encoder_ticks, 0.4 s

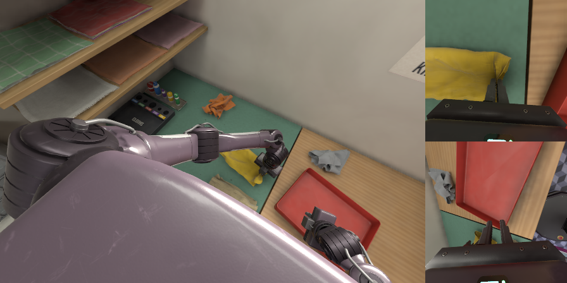R joints -27 34 -11 122 -27 -58 -41, 365 -203 161, 42 8 -91, -89 -17 -42, 17. L joints 43 -2 -61 35 -55 -47 -89, 490 7 36, 1 3 -100, -16 -99 -3, 3. Torso joints 939. Base. Head 35 59. Camera 110 36 834, 42 29 -86, 57 -82 0
1737,2440,1917,3440,1742,1391,1581,17,2533,2022,1350,2451,1421,1512,1031,3,939,0,0,2048,2444,2724

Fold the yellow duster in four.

1737,2441,1917,3439,1742,1391,1581,17,2532,2032,1354,2471,1405,1505,1045,4,939,0,0,2048,2444,2724
